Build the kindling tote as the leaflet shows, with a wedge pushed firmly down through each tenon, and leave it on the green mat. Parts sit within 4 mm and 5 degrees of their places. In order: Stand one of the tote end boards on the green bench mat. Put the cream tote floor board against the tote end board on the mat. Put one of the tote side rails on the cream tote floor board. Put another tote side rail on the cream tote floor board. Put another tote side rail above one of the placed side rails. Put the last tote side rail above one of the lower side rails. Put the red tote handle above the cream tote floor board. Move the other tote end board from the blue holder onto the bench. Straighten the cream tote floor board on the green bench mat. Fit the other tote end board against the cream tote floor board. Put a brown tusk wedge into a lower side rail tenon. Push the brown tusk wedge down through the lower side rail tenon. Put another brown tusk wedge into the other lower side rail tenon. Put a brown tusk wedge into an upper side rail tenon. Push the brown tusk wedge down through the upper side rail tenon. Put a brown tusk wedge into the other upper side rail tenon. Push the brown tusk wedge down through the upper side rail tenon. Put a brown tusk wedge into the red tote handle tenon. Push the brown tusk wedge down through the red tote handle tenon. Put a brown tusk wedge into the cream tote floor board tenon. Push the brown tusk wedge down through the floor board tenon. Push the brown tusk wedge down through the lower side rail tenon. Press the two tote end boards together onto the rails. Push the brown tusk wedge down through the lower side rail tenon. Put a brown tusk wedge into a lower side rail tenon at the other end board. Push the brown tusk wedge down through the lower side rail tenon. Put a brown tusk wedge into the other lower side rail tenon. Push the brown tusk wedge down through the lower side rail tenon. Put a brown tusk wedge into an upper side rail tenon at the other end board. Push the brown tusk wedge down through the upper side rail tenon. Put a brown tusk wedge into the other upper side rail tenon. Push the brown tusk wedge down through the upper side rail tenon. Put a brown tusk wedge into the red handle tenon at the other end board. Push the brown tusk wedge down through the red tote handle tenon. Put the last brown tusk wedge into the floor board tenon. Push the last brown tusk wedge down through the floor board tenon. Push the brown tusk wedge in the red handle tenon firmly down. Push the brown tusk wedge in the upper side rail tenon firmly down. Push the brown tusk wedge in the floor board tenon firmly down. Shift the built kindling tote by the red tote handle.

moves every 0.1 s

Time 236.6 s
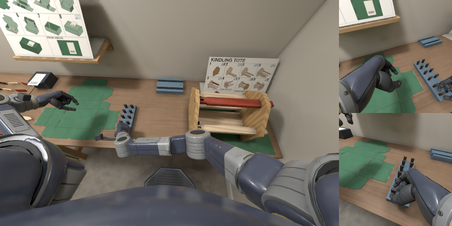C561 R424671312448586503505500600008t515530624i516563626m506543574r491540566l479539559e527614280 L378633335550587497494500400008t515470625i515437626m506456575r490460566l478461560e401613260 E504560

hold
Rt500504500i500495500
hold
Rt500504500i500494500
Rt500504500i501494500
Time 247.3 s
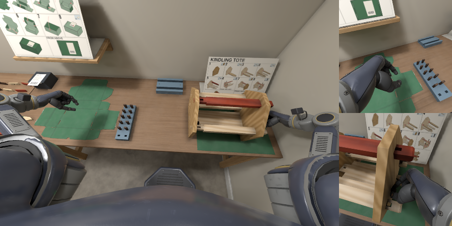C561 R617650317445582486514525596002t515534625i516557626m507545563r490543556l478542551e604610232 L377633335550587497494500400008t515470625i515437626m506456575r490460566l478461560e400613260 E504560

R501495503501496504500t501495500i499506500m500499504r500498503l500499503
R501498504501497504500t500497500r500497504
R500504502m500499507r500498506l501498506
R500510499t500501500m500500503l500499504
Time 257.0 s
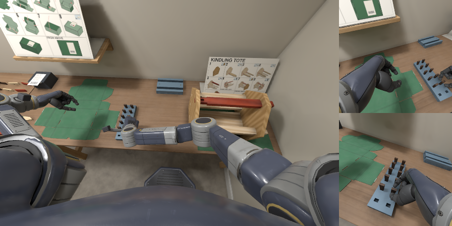C561 R435671321458591503505500600008t515530624i515563625m506544574r490540566l479539559e533609290 L378633335550587497494500400008t515470625i515437626m506456575r490460566l478461560e401613260 E504560

R501499499
hold
hold
Rt500504500i500496500
hold
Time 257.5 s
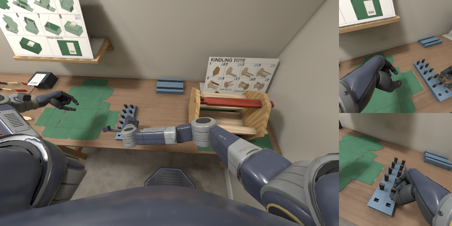C561 R435671321458591503505500600006t515532624i516562625m506544574r490540566l479539559e532609290 L378633335550587497494500400008t515470625i515437626m506456575r490460566l478461560e401613260 E504560

Rt500504500i500496500
Rt500504500i500495500
hold
Rt500503500i501495500
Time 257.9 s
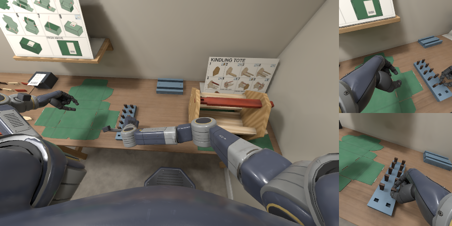C561 R435670321458591503505500600000t515536624i516557626m506544574r490540566l479539559e532609290 L378633335550587497494500400008t515470625i515437626m506456575r490460566l478461560e401613260 E504560

Rt500499500i500498500
Rt500504499i501495498m500500499r500500499
Rt501509497i502491496m500500497r500500497l500500498
Rt501512496i502490496
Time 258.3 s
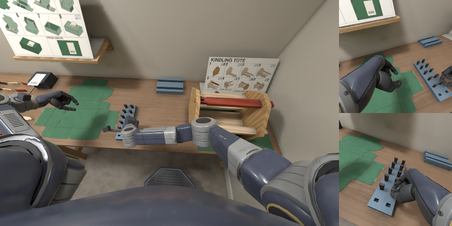C561 R435670321458591503505500600000t515536624i517555625m506544572r490540564l479539558e532609290 L378633335550587497494500400008t515470625i515437626m506456575r490460566l478461560e401613260 E504560

R501498499m500500497r500500497l501500497
R501496499m500500497r500500497
R501492499m500500497r500500497l501501497e500496504
R501487499m500500497r500500497e501495506
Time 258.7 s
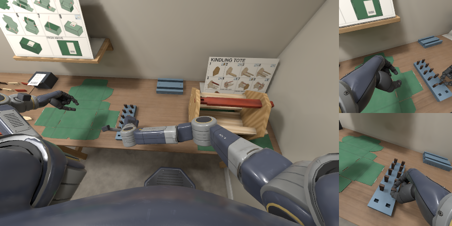C561 R435668321458591503505499600000t515537624i517555625m506544569r490540561l479540555e533608291 L378633335550587497494500400008t515470625i515437626m506456575r490460566l478461560e401613260 E504560

R501481499e502495506
R501475499t502510497m500500497r500501497l500500498e502494506
R501475499e501494506
R501482499m500500497l500500498e500495505
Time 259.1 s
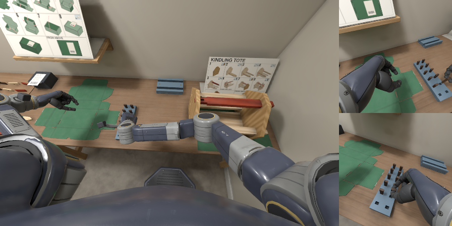C561 R435658321458591503505500600000t515537624i517555625m506544566r491541558l479540553e534606293 L378633335550587497494500400008t515470625i515437626m506456575r490460566l478461560e401613260 E504560

R501489499
Rm500501497r499501499l500501499
hold
hold
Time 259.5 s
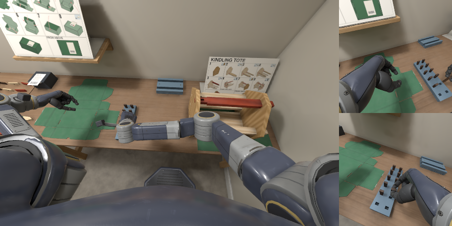C561 R435657321458591503505500600000t515537624i517555625m506545563r490542557l479541552e534605294 L378633335550587497494500400008t515470625i515437626m506456575r490460566l478461560e401613260 E504560

R507496497499500500500r500501499l500501499
R516491496
R528485495498500499500
R538479494496499498500e534503504
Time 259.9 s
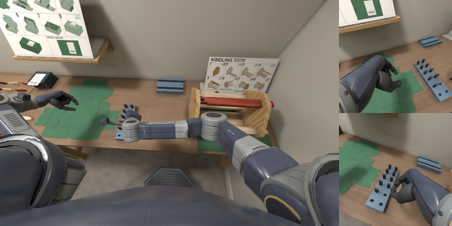C561 R444652319459591500505502600000t515537624i517555625m506545563r490542556l478542551e541607294 L378633335550587497494500400008t515470625i515437626m506456575r490460566l478461560e401613260 E504560

R544476493496499498500e538501504
R546476492496499498500e538501501
R547476492495499497500e537500499
R547475492495499497500e536499498
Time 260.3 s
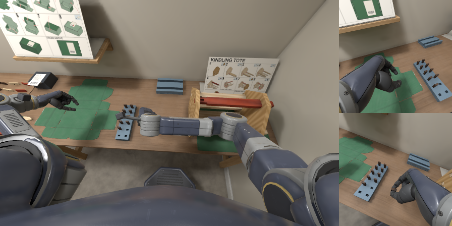C561 R462642316461592494504508600000t515537624i517555625m506545563r490542556l478542551e558607295 L377633335550587497494500400008t515470625i515437626m506456575r490460566l478461560e400613260 E504560

R546476492495499497500e535498496
R547476492495499497500e534496495
R548476492495499497500e534495494
R548477492494498497500e534494492
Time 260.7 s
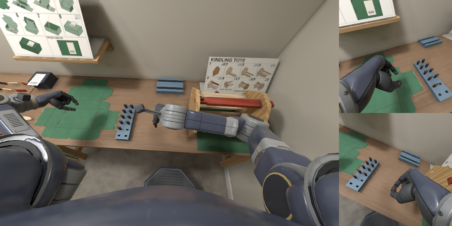C561 R485630312465593486503516599000t515537624i517555625m506545563r490542556l478542551e574606292 L377633335550587497494500400008t515470625i515437626m506456575r490460566l478461560e400613260 E504560

R548479493494498497500e534493489
R548480494494499497500e534493487
R549481494493499498500e534493483
R551483495493498498500
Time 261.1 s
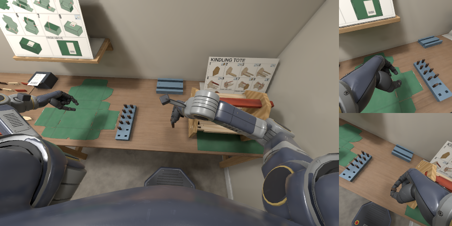C561 R506622310468592477502525597000t515537624i517555625m506545563r490542556l478542551e590604285 L377633335550587497494500400008t515470625i515437626m506456575r490460566l478461560e400613260 E504560

R552486497493498499500
R553489498493498500500
R553492499495498501500e531497460
R553494498497498501500e527497457
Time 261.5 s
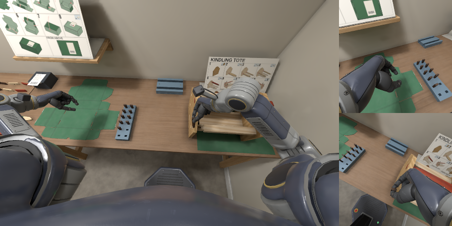C561 R529618309468589468499533594000t515537624i517555625m506545563r490542556l478542551e604603269 L377633335550587497494500400008t515470625i515437626m506456575r490460566l478461560e400613260 E504560

R554496497499499501500e520500452
R553497496501500501500t503510497r500501500e515504449
R553498494503501501500e508504448
R553499493505502500500e502505448
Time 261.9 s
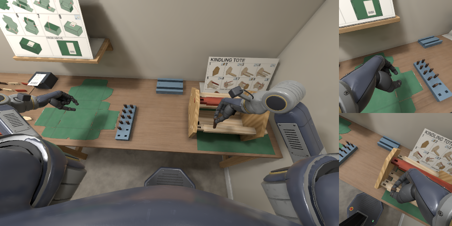C561 R553617307466590471499530595000t516537624i517555625m506545563r490543556l478542551e610604246 L377633335550587497494500400008t515470625i515437626m506456575r490460566l478461560e400613260 E504560

R553500492507502499500e495506449
R552500491508502499500e489507452
R552500490508503499500e486506457
R552501489509503498500e483506462
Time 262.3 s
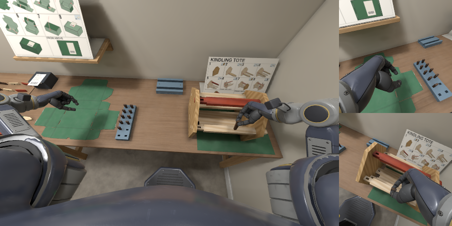C561 R576617304466593484504518598000t516537624i517555625m506545563r490543556l478542551e605607225 L377633335550587497494500400008t515470625i515437626m506456575r490460566l478461560e400613260 E504560

R552501490510503497500e472519478
R552502490509504497500e460533501
R551504489509504498500e461532513
R550506489509503498500e472521513
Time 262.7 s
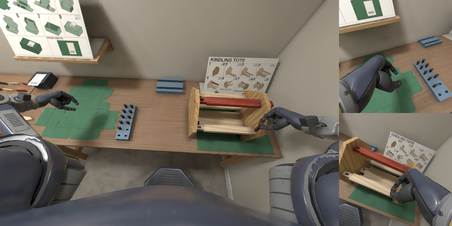C561 R599618300469595501510502599000t516537624i517555625m506545563r490543556l478542551e590618221 L377633335550587497494500400008t515470625i515437626m506456575r490460566l478461560e400613260 E504560

R546507491509503498500e483512510
R540509493509503500500e488509509
R531512497510502502500e488509511
R522515502510501504500e486509512
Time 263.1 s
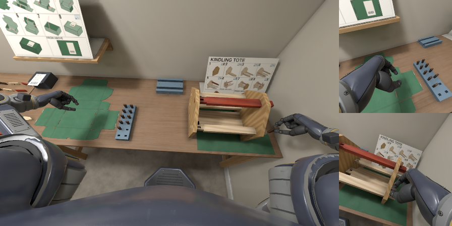C561 R615623299467593516514488598000t516537624i517555625m506545563r490543556l478542551e583623226 L377633335550587497494500400008t515470625i515437626m506456575r490460566l478461560e400613260 E504560

R512518505511501507500e483509513
R505519507511501509500e482509513
R501515506508500507500e487507510
R499509503505500504500e492504507
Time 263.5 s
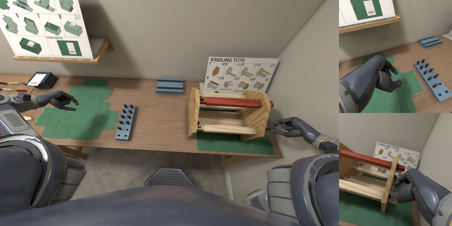C561 R617629302458586528516477596000t516537624i517555625m506545563r490543556l478542551e577627231 L377633335550587497494500400008t515470625i515437626m506456575r490460566l478461560e400613260 E504560

R500504500503500502500
hold
hold
R500499499
R500500499
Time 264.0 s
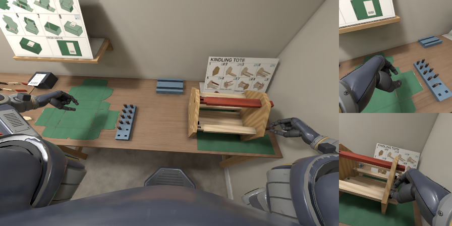C561 R617630303456585530516474595000t516537624i517555625m506545563r490543556l478542551e576627232 L377633335550587497494500400008t515470625i515437626m506456575r490460566l478461560e400613260 E504560

R499504499502496498500e499501504
R498509499504492496500e498501507
R498509499502494497500e497501507
R499506499e497501505
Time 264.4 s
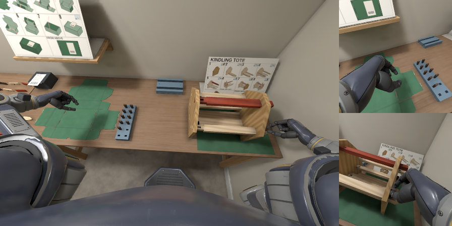C561 R616634303458586530508471595000t516537624i517555625m506545563r490543556l478542551e575628234 L377633335550587497494500400008t515470625i515437626m506456575r490460566l478461560e400613260 E504560

R500503497500499500500t501510497e497501504
R500501495e498501503
R500500495
R500500496
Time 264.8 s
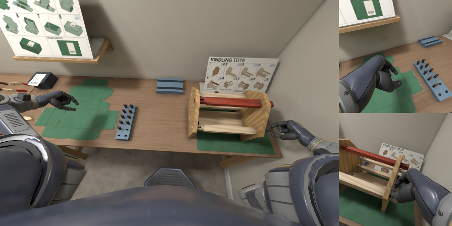C561 R616634301457586529507471595000t516537624i517555625m506545563r490543556l478542551e574628235 L377633335550587497494500400008t515470625i515437626m506456575r490460566l478461560e400613260 E504560

R500501497
R500501499499500500500
R500501503493501500500
R501501508487501499500
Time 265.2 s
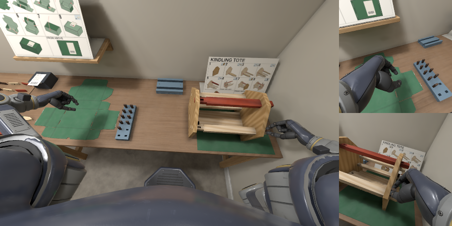C561 R616635302458588523508478597000t516537624i517555625m506545563r490543556l478542551e575628235 L377633335550587497494500400008t515470625i515437626m506456575r490460566l478461560e400613260 E504560

R502501511485500499500
R501503510486500500500
R501505506490500501500
R501507503493500501500
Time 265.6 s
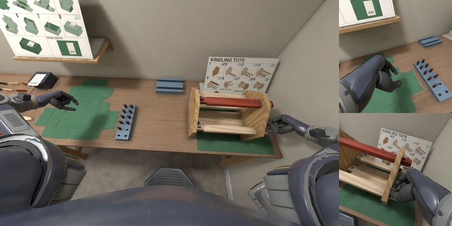C561 R616637306457590507508496600000t516537624i517555625m506545563r490543556l478542551e582625237 L377633335550587497494500400008t515470625i515437626m506456575r490460566l478461560e400613260 E504560

R501507501497500501500
R500507500500501502500
hold
hold
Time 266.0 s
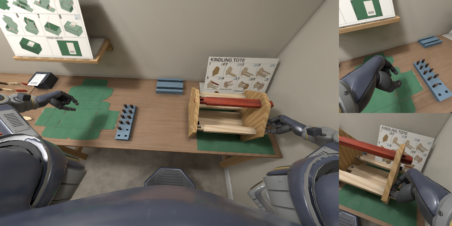C561 R616639306455589505509498600000t516537624i517555625m506545563r490543556l478542551e582625237 L377633335550587497494500400008t515470625i515437626m506456575r490460566l478461560e400613260 E504560

hold
Rt501505498i501495498
Rt500499500i500499500
Rt500498500i500501500
Rt500498500i500503500
Rt500497500i499504500
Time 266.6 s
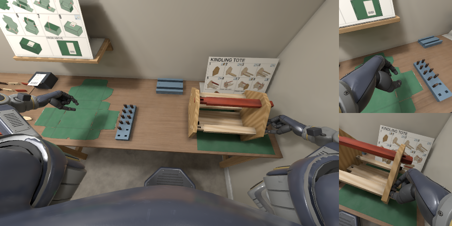C561 R616639306455589506509498600001t516535624i517557625m506545563r490543556l478542551e582625237 L377633335550587497494500400008t515470625i515437626m506456575r490460566l478461560e400613260 E504560

hold
Ri499503500m500500502r500499502l500499501
Rt500499500m500499507r500500504l501498505
Ri500502500m500499505r500499504l500499504
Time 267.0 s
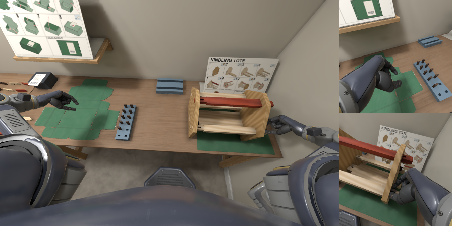C561 R616639306455589506509498600005t516533624i516561625m506545564r490542557l478541551e582625237 L377633335550587497494500400008t515470625i515437626m506456575r490460566l478461560e400613260 E504560

Rm500499507r500498506l501498504
R501498498501499500500t499499500m500500505r500498505l501498503
R501495497503499500500i499500500m500500505r500499504l501499503
R500490495505500499500
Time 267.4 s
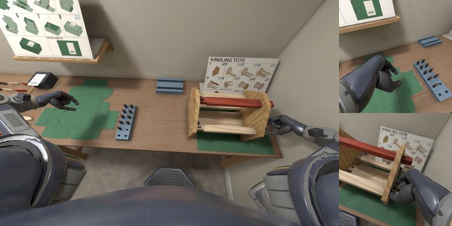C561 R616638306456589506508497600006t515532624i516562625m506544572r490540564l479538557e582625237 L377633335550587497494500400008t515470625i515437626m506456575r490460566l478461560e400613260 E504560

R499485492507500499500r500500502l500500501
R499486490507500499500m500500501l500500501
R500493490505500500500l500500501
R500502492
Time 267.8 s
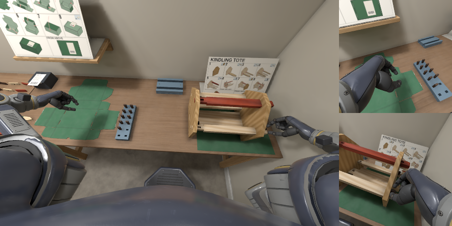C561 R616633303457589516508487599006t515532624i515562625m506544574r490540566l479539559e579626236 L377633335550587497494500400008t515470625i515437626m506456575r490460566l478461560e400613260 E504560

R500509495
R500511498
R501510499
R501508499
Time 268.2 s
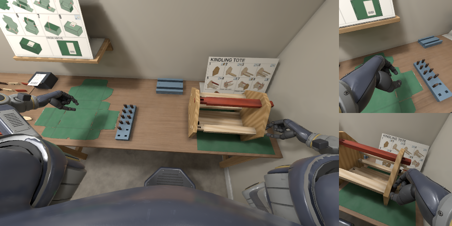C561 R616637302456589516508486599006t515532624i515562625m506544574r490540566l479539559e577627236 L377633335550587497494500400008t515470625i515437626m506456575r490460566l478461560e400613260 E504560

R501507499
R501506499
R501505499i500501500
hold
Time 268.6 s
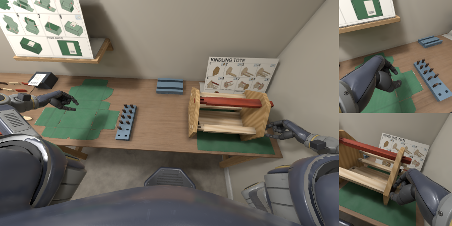C561 R616638302457589516508486599006t515532624i516561625m506544574r490540566l479539559e577627236 L377633335550587497494500400008t515470625i515437626m506456575r490460566l478461560e400613260 E504560

hold
hold
hold
Ri499501501
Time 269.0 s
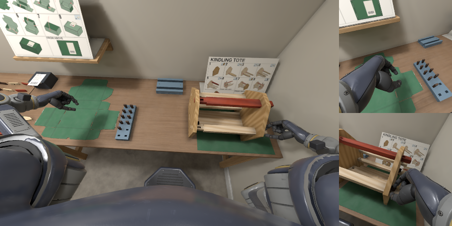C561 R616639302457589516508486599006t515532624i516562625m506544574r490540566l479539559e577627236 L377633335550587497494500400008t515470625i515437626m506456575r490460566l478461560e400613260 E504560

hold
R500500499
hold
hold
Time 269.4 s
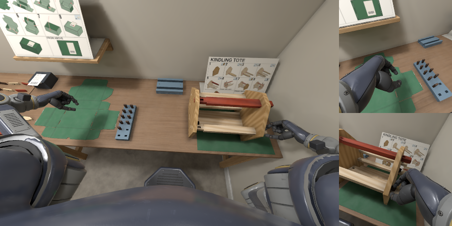C561 R616639302457589516508486599006t515532624i515562626m506544574r490540566l479539559e577627236 L377633335550587497494500400008t515470625i515437626m506456575r490460566l478461560e400613260 E504560

R501498499t500499500i499502500
R501494499
R502486497500501501500i500501499
R501480494499503503500
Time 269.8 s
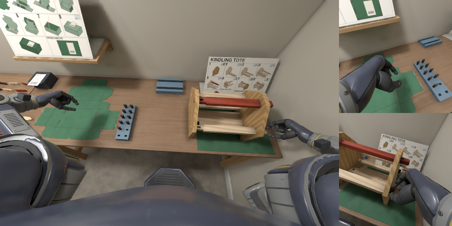C561 R616635301456588516509487599008t515531624i515563625m506544574r490540566l479539559e578627236 L377633335550587497494500400008t515470625i515437626m506456575r490460566l478461560e400613260 E504560

R494477493497504503500
R485477495495504503500
R471480500493501501500e497501499
R458483505492497499500e493503500
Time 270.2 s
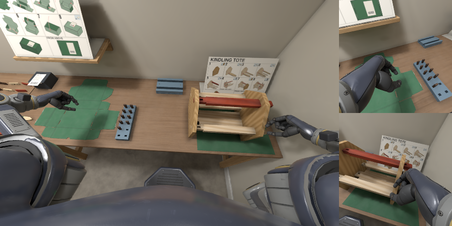C561 R606625300454588510513496599008t515531624i515563625m506544574r490540566l479539559e578627236 L377633335550587497494500400008t515470625i515437626m506456575r490460566l478461560e400613260 E504560

R451486507492496498500e491503504
R448489509491495498500e493503506
R447491509491494497500e497501507
R448492509492494497500
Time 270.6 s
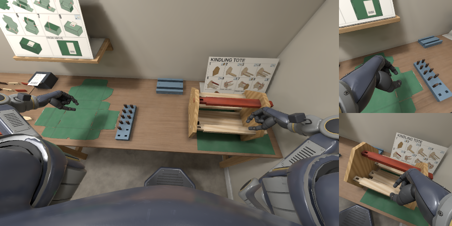C561 R583621304459591494505509599008t515531624i515563625m506544574r490540566l479539559e575628238 L377633335550587497494500400008t515470625i515437626m506456575r490460566l478461560e400613260 E504560

R448492510492494498500e509497508
R447492510491494498500e522492507
R448493508492495497500e533487510
R448494508493495497500e539481517
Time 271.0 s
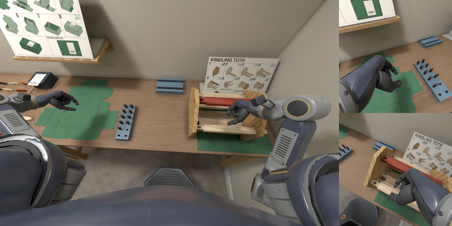C561 R560617308464591479497522598008t515531624i515563625m506544574r490540566l479539559e584625242 L377633335550587497494500400008t515470625i515437626m506456575r490460566l478461560e400612260 E504560

R447495507494496497500e540476527
R446496506495496497500e537471537
R446498504497497498500e529468543
R446500502499499498500e513473547
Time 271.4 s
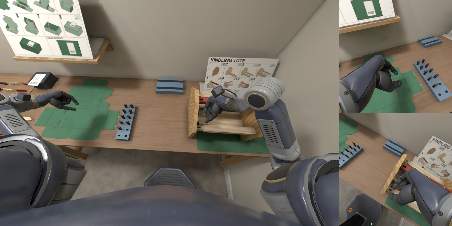C561 R536617310471591470494529595008t515531624i515563625m506544574r490540566l479539559e600612258 L377633335550587497494500400008t515470625i515437626m506456575r490460566l478461560e400613260 E504560

R447503500502500498500e494486546
R447506500504501498500e479495542
R447510500505502499500e472500536
R449513500505502500500e470502529
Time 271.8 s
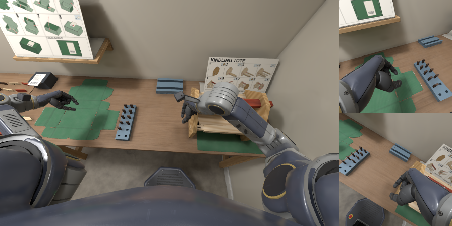C561 R512620311473593476496524597008t515531624i515563625m506544574r490540566l479539559e593608277 L377633335550587497494500400008t515470625i515437626m506456575r490460566l478461560e400613260 E504560

R451517501505502501500e469504523
R451519503505502502500e468505519
R452521504505502502500e468505515
R453522505505502502500e465508509
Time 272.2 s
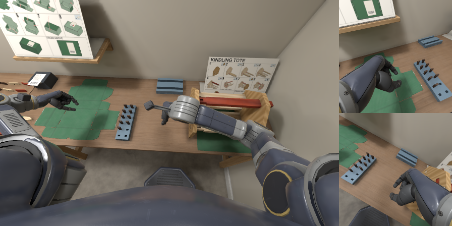C561 R489629313471594483498517599008t515531624i515563625m506544574r490540566l479539559e578610287 L377633335550587497494500400008t515470625i515437626m506456575r490460566l478461560e400613260 E504560

R454523505505502502500
R454523505505503503500
R454523506505503503500
R454524506505502502500e466498508
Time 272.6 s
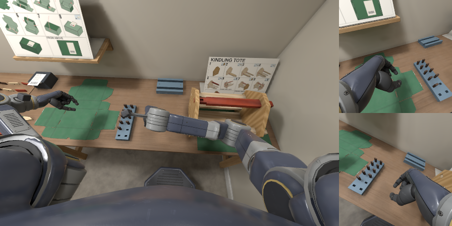C561 R468640316468594490501510599008t515531624i515563625m506544574r490540566l479539559e562612290 L377633335550587497494500400008t515470625i515437626m506456575r490460566l478461560e400613260 E504560

R455525506504502502500e465496508
R455524507504502503500e463496505
R454524507504502503500e461494503
R455524507504503503500e459492501
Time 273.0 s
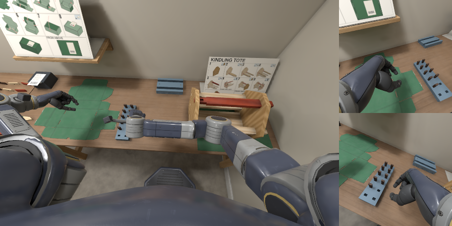C561 R447651318465594497503505600008t515531624i515563625m506544574r490540566l479539559e545610292 L377633335550587497494500400008t515470625i515437626m506456575r490460566l478461560e400613260 E504560

R457523506504503502500e458491498
R460521506504502502500e459491495
R470516505503501502500e469492494
R483509504
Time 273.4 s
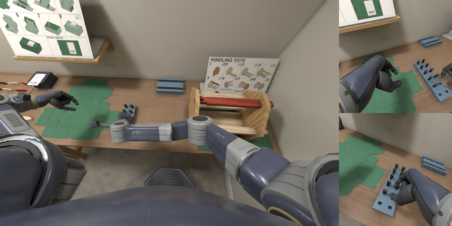C561 R431660321463593502505500600008t515531624i515563625m506544574r490540566l479539559e528606290 L378633335550587497494500400008t515470625i515437626m506456575r490460566l478461560e401613260 E504560

R494503503501501501500
hold
hold
hold
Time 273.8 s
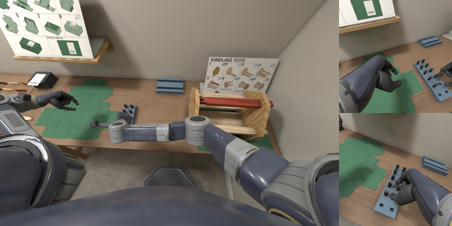C561 R429660321463593503506500600008t515531624i515563625m506544574r490540566l479539559e526605290 L378633335550587497494500400008t515470625i515437626m506456575r490460566l478461560e401613260 E504560

R500502499
R498506499
R496511499
R494514500
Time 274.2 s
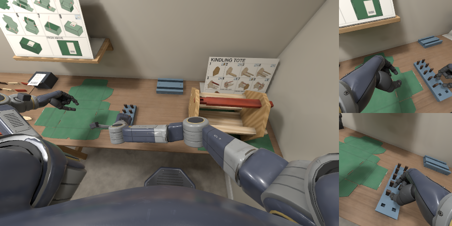C561 R428664322463593502506500600008t515531624i515563625m506544574r490540566l479539559e524605289 L378633335550587497494500400008t515470625i515437626m506456575r490460566l478461560e401613260 E504560

R494515500
R494514499
R496511499
R498506499
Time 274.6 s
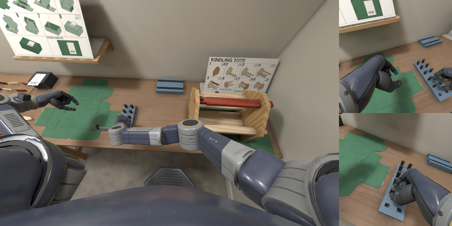C561 R425670322463593502506500600008t515531624i515563625m506544574r490540566l479539559e520605286 L378633335550587497494500400008t515470625i515437626m506456575r490460566l478461560e401613260 E504560

R500502499
hold
R501499499
hold
Rt500503500i500498500
Rt500504500i500497500
